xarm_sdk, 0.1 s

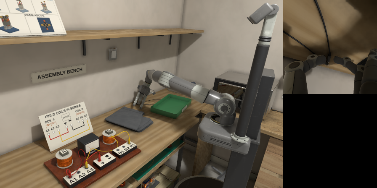R 775 -206 17, 27 22 -94, -40 91 10, 20, tips 0 -23 158, 30 122 159, 0 21 160, -30 125 157. Base. Camera -45 1245 743, 45 -82 -36, -87 -50 5
arm.set_servo_cartesian([775.0, -206.2, 16.8, 174.1, 19.6, -158.1])
arm.set_gripper_position(113)
arm.move_thumb(0.0, -23.0, 157.7)
arm.move_index(30.3, 122.2, 159.3)
arm.move_middle(0.0, 20.7, 160.4)
arm.move_ring(-30.3, 124.8, 156.9)
base.move(0.0, 0.0, 0.0)

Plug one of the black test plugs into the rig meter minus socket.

arm.set_servo_cartesian([775.1, -206.3, 5.7, 174.1, 19.6, -158.1])
arm.set_gripper_position(115)
arm.move_thumb(0.0, -23.0, 157.9)
arm.move_index(30.3, 125.8, 155.7)
arm.move_middle(0.0, 20.9, 160.6)
arm.move_ring(-30.3, 125.7, 156.6)
base.move(0.1, 0.0, 0.0)
